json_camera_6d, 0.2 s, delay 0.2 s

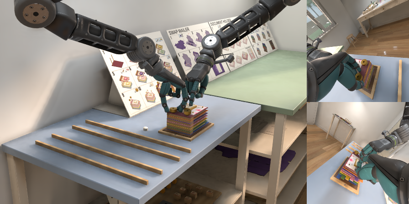R 154 -3 1335, -9 98 18, -58 10 -81, 0, tips 33 78 95, 29 110 122, 5 40 64, -10 38 59. L 66 19 1231, 0 95 30, -97 7 -22, 29, tips 15 -25 124, 24 -69 126, 6 -69 125, -10 -42 62. Base. Camera 496, 0 -95 -32
{"right": {"position": [0.154, -0.003, 1.335], "rotation": [0.811, 0.176, -0.557, -0.578, 0.101, -0.810], "gripper": 0.000, "thumb": [0.033, 0.078, 0.095], "index": [0.029, 0.110, 0.122], "middle": [0.005, 0.040, 0.064], "ring": [-0.010, 0.038, 0.059]}, "left": {"position": [0.066, 0.019, 1.231], "rotation": [0.232, 0.293, -0.928, -0.973, 0.072, -0.220], "gripper": 0.029, "thumb": [0.015, -0.025, 0.124], "index": [0.024, -0.069, 0.126], "middle": [0.006, -0.069, 0.125], "ring": [-0.010, -0.042, 0.062]}, "base": [0.000, 0.000, 0.000]}

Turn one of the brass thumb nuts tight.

{"right": {"position": [0.155, 0.001, 1.337], "rotation": [0.812, 0.179, -0.556, -0.579, 0.121, -0.806], "gripper": 0.000, "thumb": [0.033, 0.078, 0.095], "index": [0.028, 0.103, 0.123], "middle": [0.005, 0.040, 0.064], "ring": [-0.010, 0.037, 0.059]}, "left": {"position": [0.067, 0.019, 1.232], "rotation": [0.833, 0.170, -0.527, -0.553, 0.263, -0.790], "gripper": 0.029, "thumb": [0.015, -0.025, 0.124], "index": [0.024, -0.069, 0.126], "middle": [0.006, -0.068, 0.125], "ring": [-0.010, -0.040, 0.065]}, "base": [0.000, 0.000, 0.000]}
